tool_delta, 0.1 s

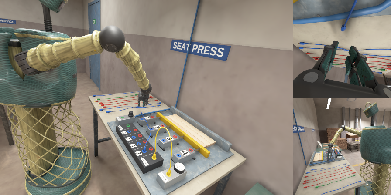R 19 530 1154, -8 81 58, -99 0 -14, 31. Base. Camera 649, 5 38 92, 99 -12 0

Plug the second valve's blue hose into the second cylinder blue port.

R509496519501501502495 B500500500
